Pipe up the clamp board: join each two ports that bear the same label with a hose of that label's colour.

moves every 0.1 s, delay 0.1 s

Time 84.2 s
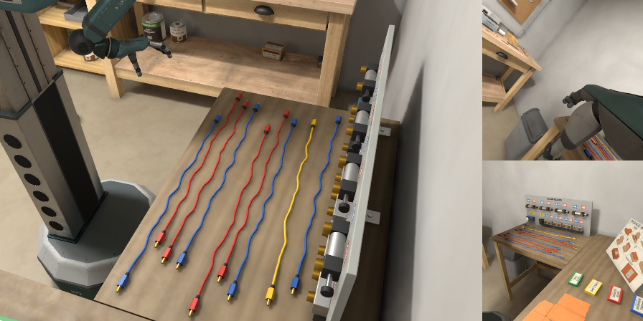C545 R424688554544588520583452529096t515488623i521606624m504606625e437592554

hold
B500500497
B501500488
B503500476
B504500464
R501500499 B505500453
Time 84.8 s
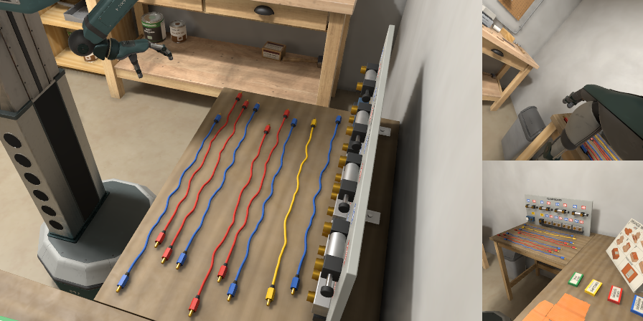C545 R426688550544588518584452525096t515488623i521606624m504606625e438592551

B506500444
B507500437
R500500499 B507500430
B507499425
B508499422
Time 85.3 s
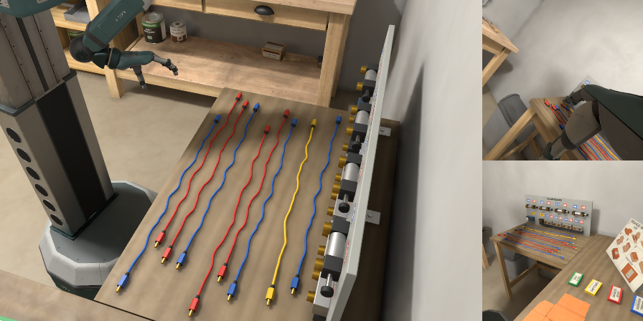C545 R432688529547588507588452504096t515488623i521606624m504606625e444592529

B508499422
B508499423
B508499426
B508499430
B507500437
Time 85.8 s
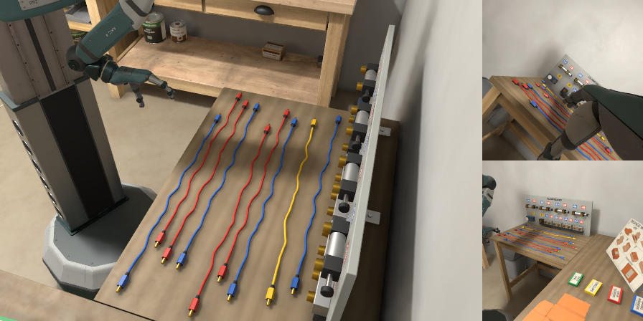C545 R433688503547588493585452479096t515488623i521606624m504606625e444592499

B506500445
B505500454
B503500464
R500500500 B502500476
B501500488
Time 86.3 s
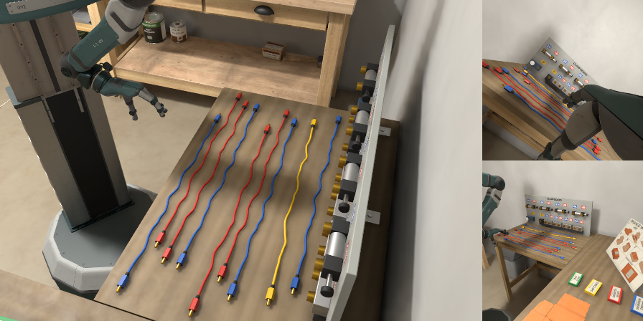C545 R429688486545588485580452464096t515488623i521606624m504606625e439592479

R500500501 B505500497
B516500501
B531500501
B544500501
B553500500
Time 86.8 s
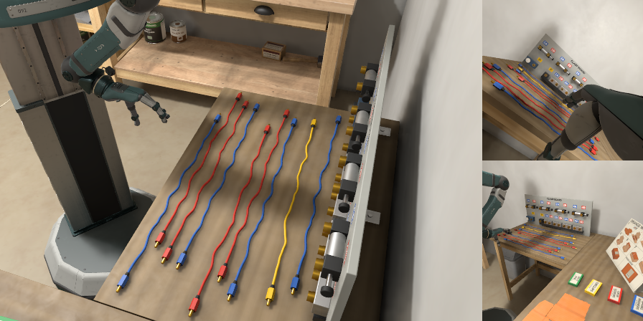C545 R434688478545588484580452464096t515488623i521606624m504606625e442592472

B558500500
B557500500
B551500500
B541500500
B528500500
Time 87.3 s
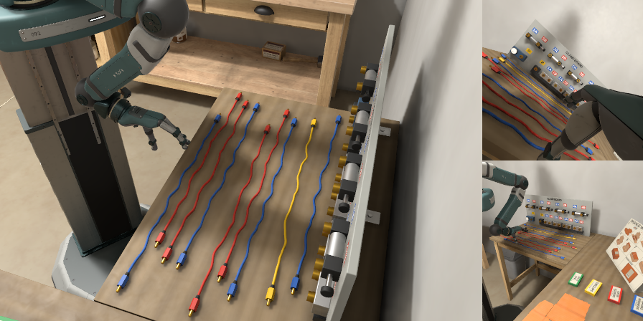C545 R450688453545588485580453464096t515488623i521606624m504606625e458592447

B513500501
B503500506
B500500516
B502500529
B504500541
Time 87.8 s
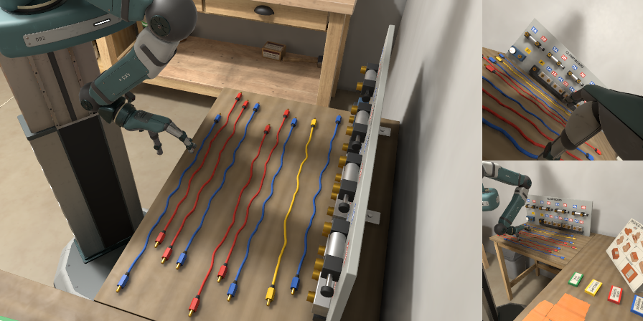C545 R453688451546588486581452466096t515488623i521606624m504606625e463592442

R501500500 B506500551
B507500560
B508500568
B508500573
R500500500500500500500 B508500576
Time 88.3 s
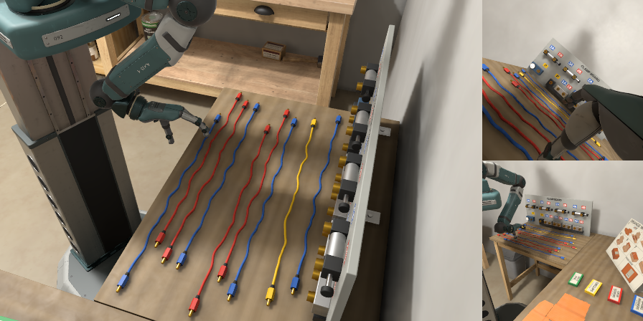C545 R461688466548588496587452485096t515488623i521606624m504606625e471592458

B509501578
B509501578
B508500574
B507500568
B507500562
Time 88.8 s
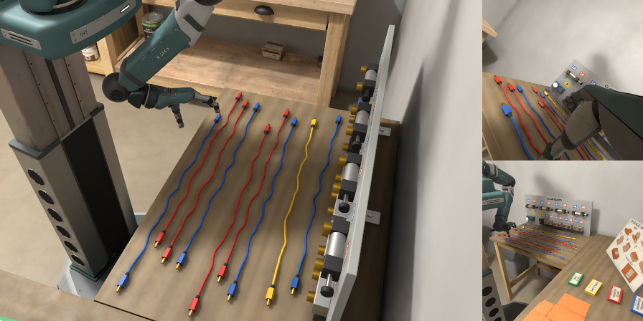C545 R466688487547588510587452509096t515488623i521606624m504606625e478592482

B506500554
B505500543
B504500531
R500500499 B503500519
hold
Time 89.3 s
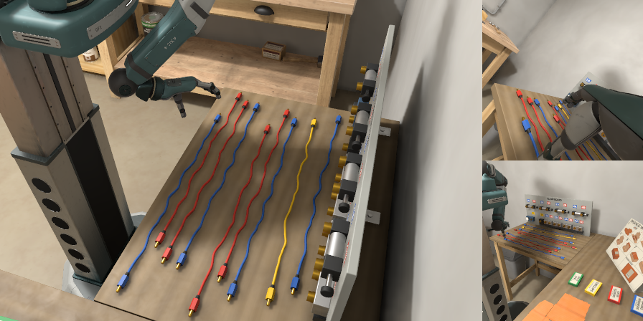C545 R466688499544588517585452524096t515488623i521606624m504606625e478592498

hold
hold
hold
hold
Rm500498500
